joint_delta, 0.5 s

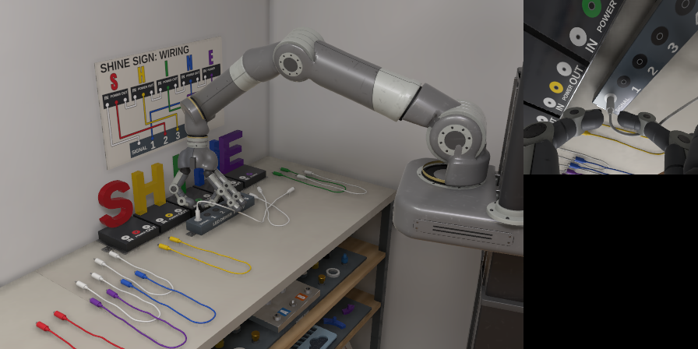R joints 1 63 -18 65 11 73 120, 735 -72 73, -5 20 -98, -98 -22 0, 17, tips 0 -22 158, 30 125 157, 0 19 160, -30 122 159. Torso joints 874. Base. Camera 57 1248 804, 31 -86 -40, -94 -34 -1

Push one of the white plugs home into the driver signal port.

R500503501501503495500484t500507500i500500500m500490500r500503497 B500500500
